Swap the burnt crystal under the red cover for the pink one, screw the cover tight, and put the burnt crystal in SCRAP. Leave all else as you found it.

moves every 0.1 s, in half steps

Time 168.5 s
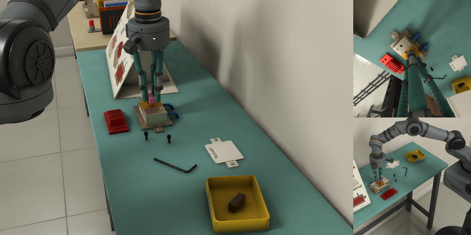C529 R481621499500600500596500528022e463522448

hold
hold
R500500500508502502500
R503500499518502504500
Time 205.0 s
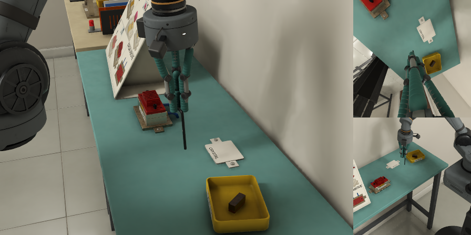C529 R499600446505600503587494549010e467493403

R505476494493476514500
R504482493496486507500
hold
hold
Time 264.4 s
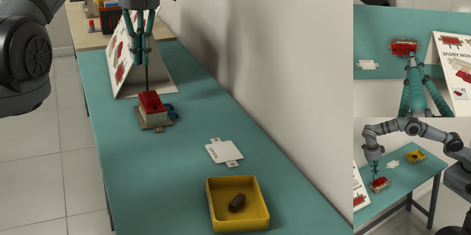C529 R474599506497600498412499548010e458518452

hold
R500502500500500500500
hold
R500500500
R502494501499492502500
R504488500499482502500
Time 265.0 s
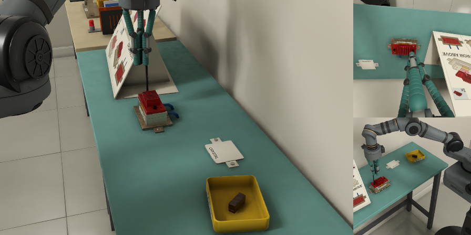C529 R474598506497600497411498546010e458518452

R505490498500468500500
R506496496500450500500
R511500496500428500500
R514502498500412500500
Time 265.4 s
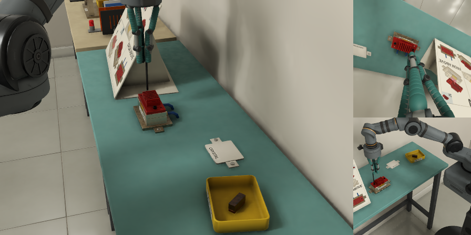C529 R476597506498600496400498509010e458518453

R515500501500402500500
R514500503500394500500
R513500506502390501500
R513500509502390501500
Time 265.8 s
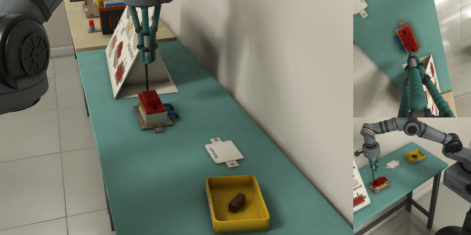C529 R479597506501600496423498436010e458517454

R512500513500392500500
R509500513500392500500
R505500516500390500500
R504498515502390501500
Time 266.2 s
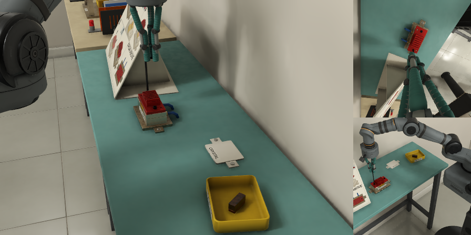C529 R481597509504600498495498400010e458518455

R499500515502390501500
R496500516500392500500
R492500516500392500500
R489500513499390502500
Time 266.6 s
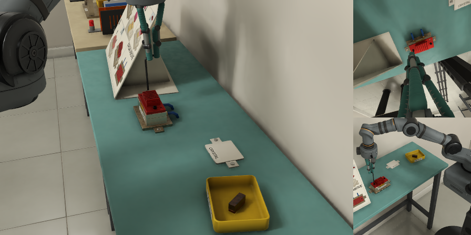C529 R480597513504600502570498429010e457518456

R487500509499390502500
R486500506502392501500
R485500504502390501500e502500492
R485500499500390500500
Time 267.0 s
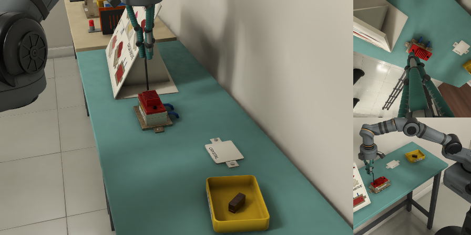C529 R477597514502600504600498504010e457517455

R484500496499390502500
R485500495499390502500
R485500490499390502500
R487500489500392500500
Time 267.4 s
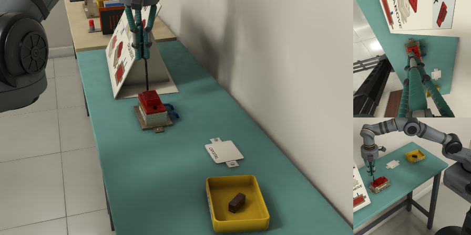C529 R474597513498600503564499577010e456516455

R493498487500400500500
R495500488500412500500
R496500489500430500500
R497500492500450500500
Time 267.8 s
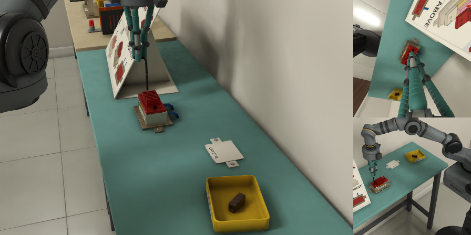C529 R472597510496600502503498600010e456515454

R500500496499474502500
hold
R500500500500498500500
hold
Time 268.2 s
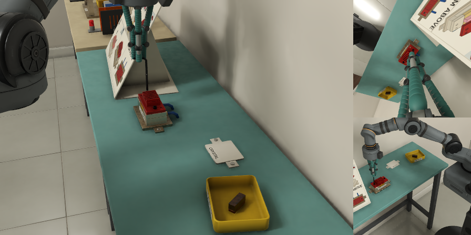C529 R472597510496600501491499600010e456515454

hold
R500506500
R502512501
R502510501
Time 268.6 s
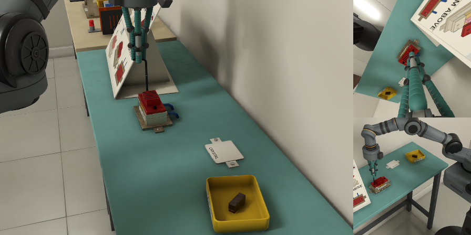C529 R472598510496600501491499600010e457516454

hold
hold
R501500503501524498500
R501502507500550500500
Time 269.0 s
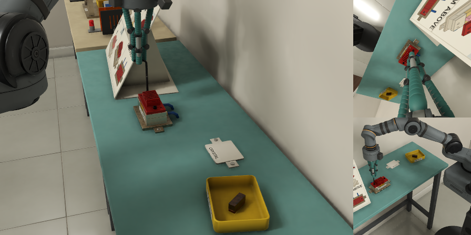C529 R472599510496600502498498600010e456516454

R504502511500572500500
R507502513498590499500e500510504
R509502513498602499500e502514505
R512502513499608497500
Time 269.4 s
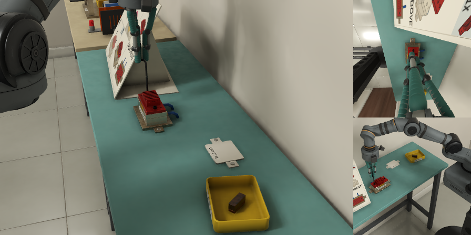C529 R473599513498600503559499581010e457518455

R515502510501610498500
R517502506501612498500
R517500502500612500500
R516500499498610499500
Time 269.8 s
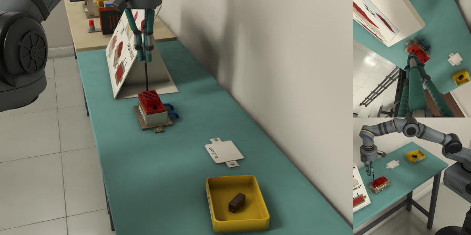C529 R477599514501600504600499510010e457518456

R516500495498610499500
R515500492498610499500
R513500488500612500500e508506497
R509500487500612500500
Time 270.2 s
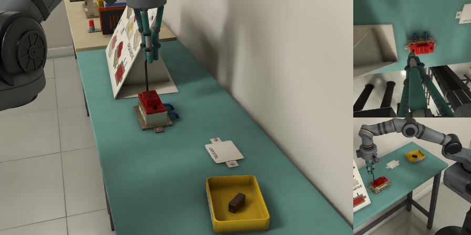C529 R480599513502600501574499432010e458519456

R505500485499610497500
R503500486498610499500
R501500485498612499500
R497500483500610500500
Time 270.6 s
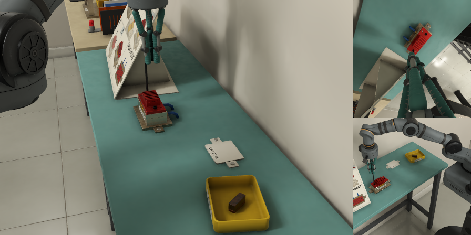C529 R481599509503600499498499400010e459519455

R495500484500610500500
R491500487498612499500e500500491
R487500489498612499500e500502491
R484500492498612499500
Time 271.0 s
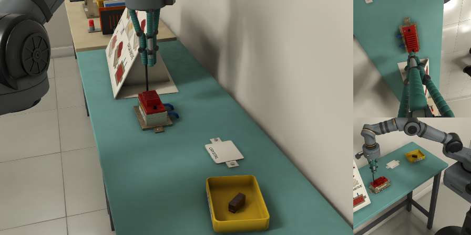C529 R479599506501600497424499435010e459518453

R485500495500612500500
R483502498500610500500
R484502501500602500500
R487500504500590500500
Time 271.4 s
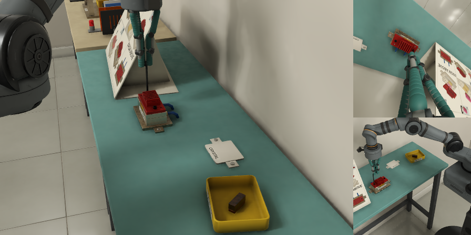C529 R476599505499600498401499511010e458517452

R491500504498570499500
R494500504500550500500
R496500503500528500500
hold
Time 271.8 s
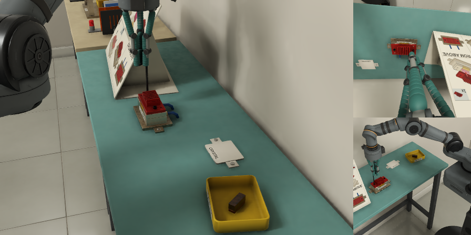C529 R474599506498600498412499548010e458517452

hold
R500494500500492500500
R503488499500482500500
R505490498500466500500
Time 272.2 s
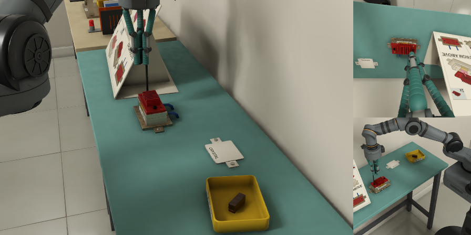C529 R474598506498600498410499543010e458517452

R508496497500450500500
R511500496500430500500
R513500497500412500500
R516500499500400500500
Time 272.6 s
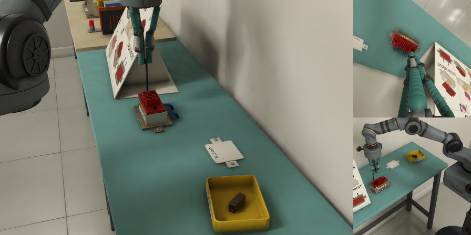C529 R476598506499600497400499493010e458516453

R516500504500394500500
R514500507502390501500
R513500509502390501500
R513500511500392500500
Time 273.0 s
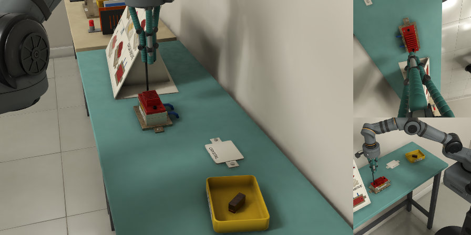C529 R480598507502600498437499422010e458516453

R509500513500390500500e501510507
R505500516500390500500e502512505
R501500516502390501500
R499498515502390501500
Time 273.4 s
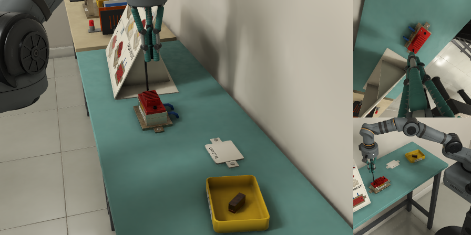C529 R481598510504600500515499401010e458518455

R496500516499390502500
R493500514500390500500
R489500513500392500500
R487500509500392500500
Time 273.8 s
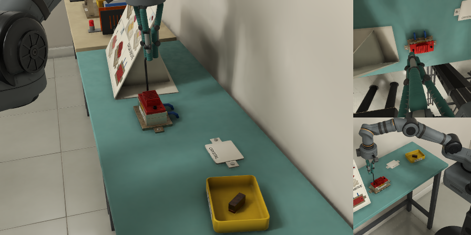C529 R479598513503600502583499444010e457518456

R486500506501390503500
R484500505499390502500
R484500501500392500500
R483500498500390500500
